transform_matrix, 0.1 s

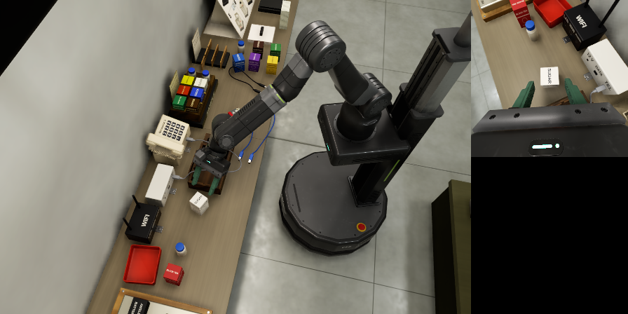R 668 236 114, 38 45 -81, 76 -65 0, 58. Base. Camera 627 832 1253, -6 -52 -85, -99 11 0
matrix: 0.527 0.759 0.382 0.668 0.612 -0.651 0.449 0.236 0.590 -0.003 -0.807 0.114; gripper: 0.058
base: 0.000 0.000 0.000

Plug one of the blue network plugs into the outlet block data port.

matrix: 0.506 0.792 0.342 0.638 0.653 -0.611 0.448 0.196 0.564 -0.004 -0.826 0.128; gripper: 0.018
